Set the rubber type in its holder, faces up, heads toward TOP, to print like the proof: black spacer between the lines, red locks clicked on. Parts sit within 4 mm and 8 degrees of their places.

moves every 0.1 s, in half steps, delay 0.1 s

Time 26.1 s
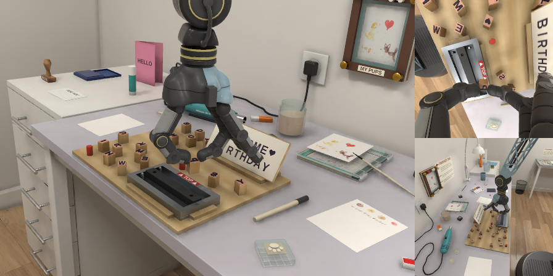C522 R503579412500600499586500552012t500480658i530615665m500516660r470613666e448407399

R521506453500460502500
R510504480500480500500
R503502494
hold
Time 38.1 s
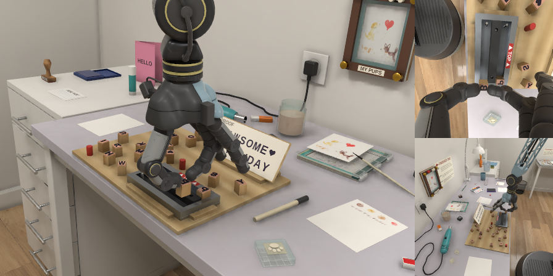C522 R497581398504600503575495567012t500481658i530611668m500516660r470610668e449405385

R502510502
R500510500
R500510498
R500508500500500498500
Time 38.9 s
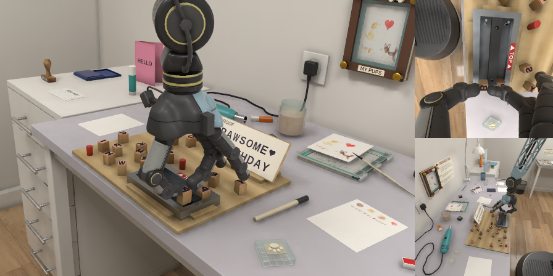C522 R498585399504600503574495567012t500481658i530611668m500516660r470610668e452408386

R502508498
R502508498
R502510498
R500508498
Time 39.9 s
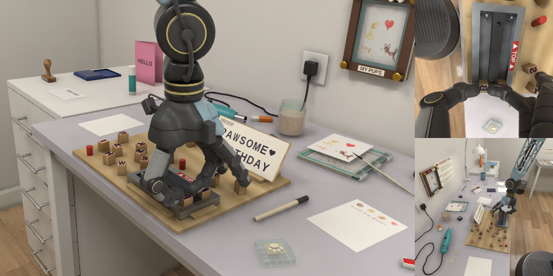C522 R498587398504600503574495567013t500480658i530611668m500517661r470610668e455409386

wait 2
Rm500496498
Rt500501499m500498499
Rt500499500m500500501
Rm500501500
Rt500499500
Rt500497500i500505496m500503500r500505496
Rt500498500i500509493m500503500r500510493
Ri500511492r500511492
Ri500508494r500508493
R495490505i500505496r500504496
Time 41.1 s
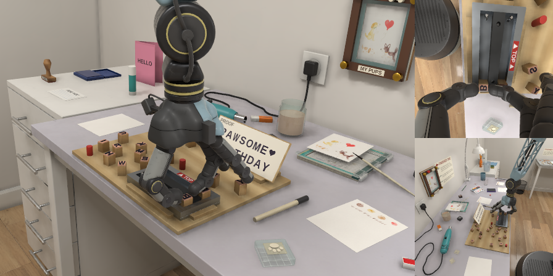C522 R498587398504600503574495567018t500478658i530622659m500519661r470621660e455409386

R490474510500498500500r500504497
R474470532500496502500
R452480558500494502500i500501499r500504496
R432492578498492502500
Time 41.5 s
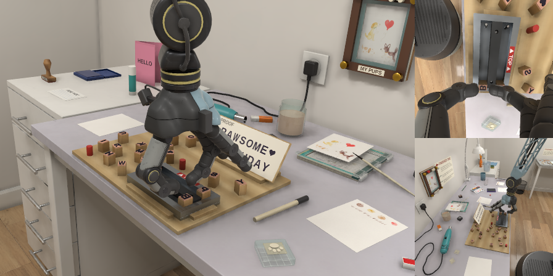C522 R494582403504600503573495568018t500478658i530624658m500520661r470624658e448405390

R422496589498490502500
R419498594498488502500
R421500593497488504500
R421500593497490504500e465498552
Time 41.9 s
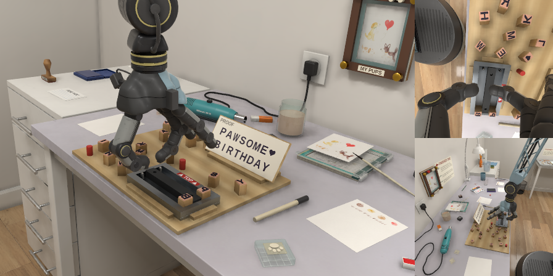C522 R475582425502600501567497574018t500478658i530624657m500520661r470624657e439403406

R421500593500490502500e470498541
R423502591500490502500e466500550
R421504593499490504500
R426508586499490504500
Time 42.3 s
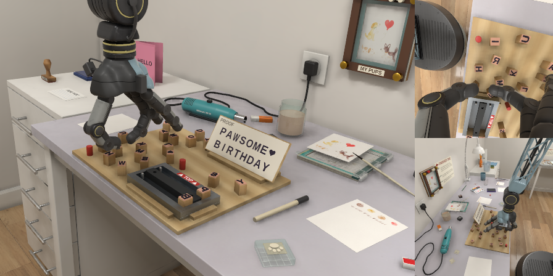C522 R460582443501600500562499578018t500478658i530624657m500520661r470624657e430403418

R442510566500492502500
R463510544500494502500
R484506519
R497504504
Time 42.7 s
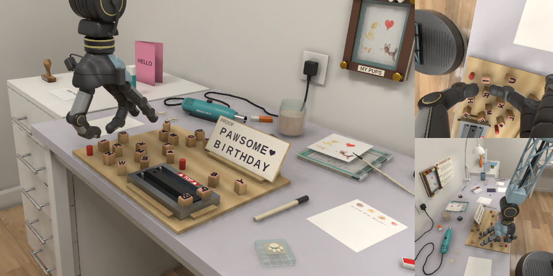C522 R450584456500600499558501582018t500478658i530624657m500520661r470624657e426405426

hold
R500500500
hold
hold
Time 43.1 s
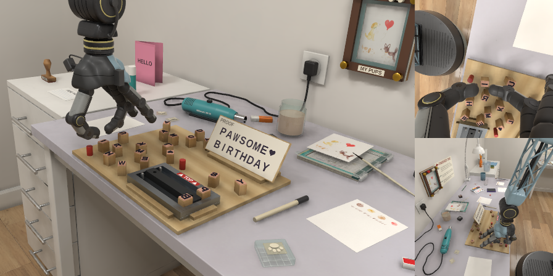C522 R449584456500600500558501582018t500478658i530624657m500520661r470624657e426405426

hold
R500502500
R500506502
R502508502
R504508503500502498500
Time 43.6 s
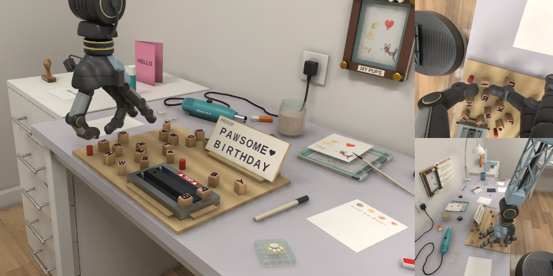C522 R449585456499600500558501582018t500478658i530624657m500520661r470624657e427406427

R502510500
R500510500
R500510500
R500510500
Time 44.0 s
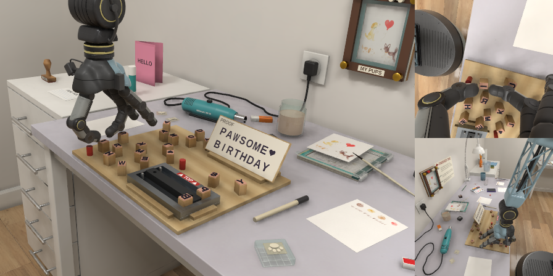C522 R450587456500600500558500581018t500478658i530624657m500520661r470624657e427408429

R500508500
hold
hold
Rt500502500m500498500
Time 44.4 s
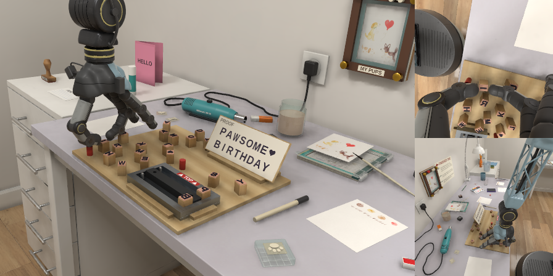C522 R450589456500600500558500581018t500478658i530624657m500520661r470624657e428408429

Rt500505500m500495500
Rm500494500
Rt500504500m500494500
Rt500500499m500498499
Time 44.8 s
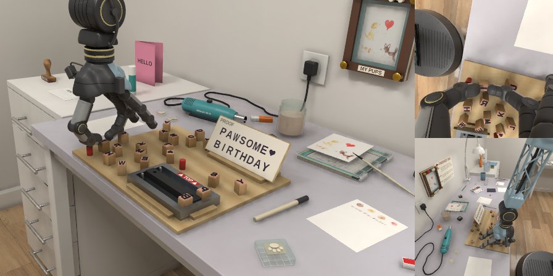C522 R450588456500600500558500581012t500481659i530624657m500516662r470624657e428408429

Rt500501498i500495504m500496497r500495504
R500500498i500493506m500497497r500494505
R503484496t500503498i500492506m500496498r500493505
R508464489i500493506r500494505
R525446468502502500500i500494505r500495504
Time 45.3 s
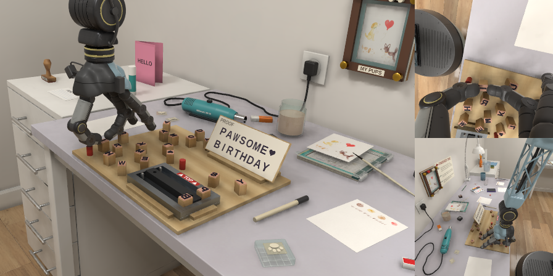C522 R450586456500600500558500581012t500480658i530617663m500516660r470618662e427406426

R545438446502506500500
R563454425502510500500i500499501r500495504
R572480412500510498500
R577498405500510498500i500502498
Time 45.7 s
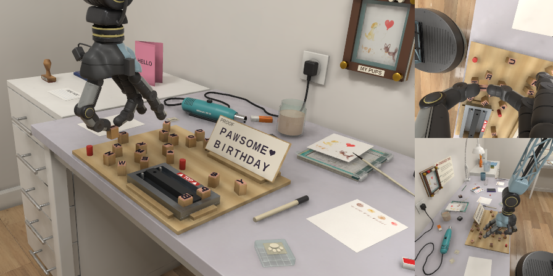C522 R461576443501600501562498578012t500480658i530614666m500516660r470613666e429399409

R577500405500512498500i500503498
R577500405502512498500
R577502405502510498500i500499501
R577508405500510498500i500499500
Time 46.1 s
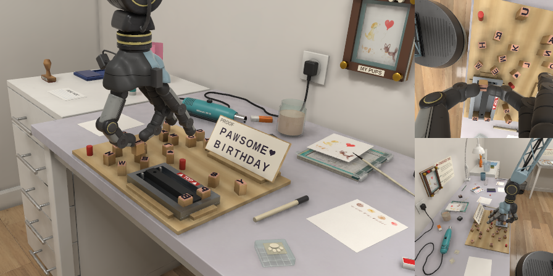C522 R478576422502600503569497573012t500480658i530617664m500516660r470611668e439400394

R575512409501512496500
R561514426501510496500
R546514444500506498500
R524512470
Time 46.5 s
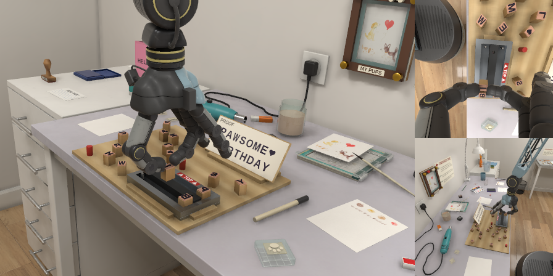C522 R492578404504600504574495567012t500480658i530610669m500516660r470611668e447403383

R508508489498502498500
hold
hold
R502500500
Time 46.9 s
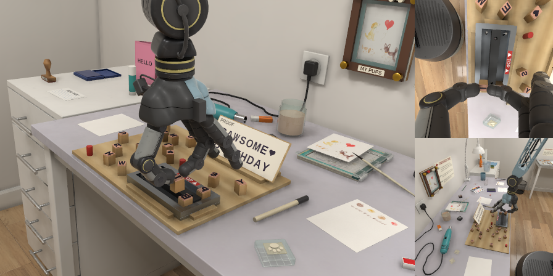C522 R494580401504600503574495567012t500480658i530610669m500516660r470611668e448404384

hold
hold
hold
R500502500
R500506502
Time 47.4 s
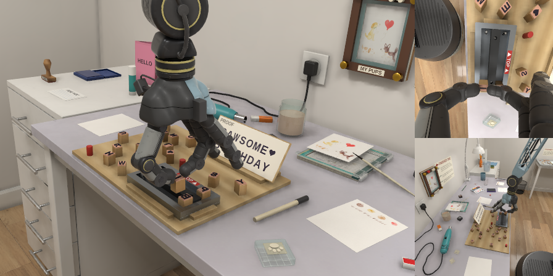C522 R494580401504600503574495567012t500480658i530610669m500516660r470611668e448404384

R502510502
R502510502
R500510500
R500510500
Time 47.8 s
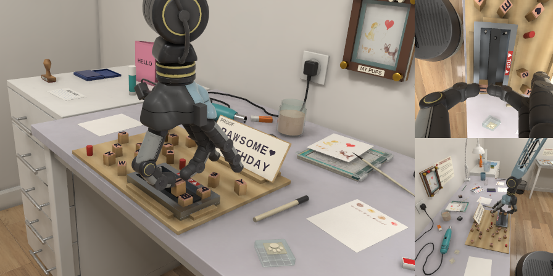C522 R494582402504600503574495567012t500480658i530610669m500516660r470611668e450406385

R500510500
R500508500
R500506500
R502504502
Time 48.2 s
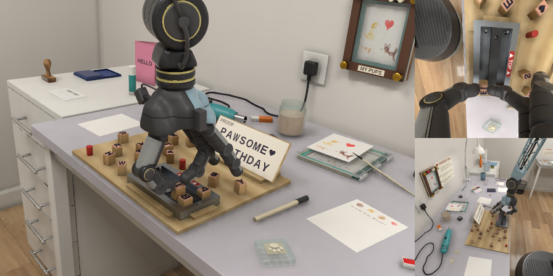C522 R494584402504600503574495567012t500480658i530610669m500516660r470611668e451407385

R504504503
R502508498
R501510496
R500510498
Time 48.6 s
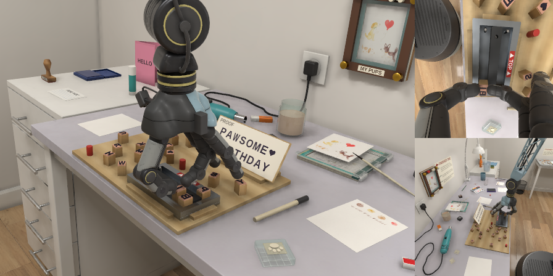C522 R495586402504600503574495567012t500480658i530610669m500516661r470611668e453408385

R500508498
R500508498
R500506500
hold
